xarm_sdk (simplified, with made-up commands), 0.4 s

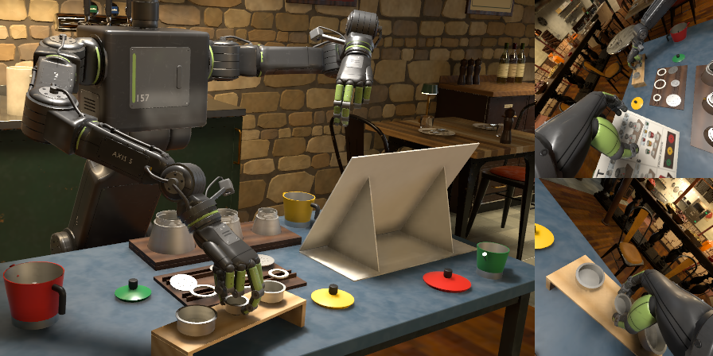R 676 -171 74, 4 2 -100, 95 32 4, 33, tips 15 22 124, 24 70 126, 6 70 126, -10 40 65, -21 39 59. L 471 254 332, -1 0 -100, -64 77 1, 63, tips 15 -7 125, 24 -86 125, 7 -86 125, -10 -40 66, -22 -39 60. Base. Camera 1501 -795 567, -75 61 -26, 62 78 6
right.set_servo_cartesian([675.9, -171.0, 74.5, 177.7, -0.2, 108.8])
right.set_gripper_position(291)
right.move_thumb(15.2, 22.3, 124.4)
right.move_index(23.6, 69.9, 125.8)
right.move_middle(5.9, 70.5, 125.8)
right.move_ring(-9.7, 40.0, 64.8)
right.move_little(-21.3, 39.3, 58.7)
left.set_servo_cartesian([470.9, 253.6, 331.8, 179.7, -0.4, -139.9])
left.set_gripper_position(562)
left.move_thumb(14.9, -7.4, 124.6)
left.move_index(23.8, -85.9, 125.5)
left.move_middle(6.6, -85.8, 125.2)
left.move_ring(-9.9, -39.9, 66.5)
left.move_little(-21.5, -39.3, 59.6)
base.move(0.0, 0.0, 0.0)

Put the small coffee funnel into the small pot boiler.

right.set_servo_cartesian([660.4, -157.0, 99.0, 177.7, -0.2, 110.8])
right.set_gripper_position(155)
right.move_thumb(15.1, 27.1, 123.7)
right.move_index(23.6, 67.1, 124.8)
right.move_middle(5.9, 67.7, 124.7)
right.move_ring(-9.7, 41.0, 62.8)
right.move_little(-21.3, 39.3, 56.7)
left.set_servo_cartesian([470.9, 253.4, 331.9, 179.7, -0.5, -139.9])
left.move_thumb(15.0, -7.2, 124.6)
left.move_index(23.8, -86.5, 125.5)
left.move_middle(6.6, -85.7, 125.3)
left.move_ring(-9.9, -39.9, 66.4)
left.move_little(-20.9, -39.5, 59.1)
base.move(0.0, -0.1, 0.0)
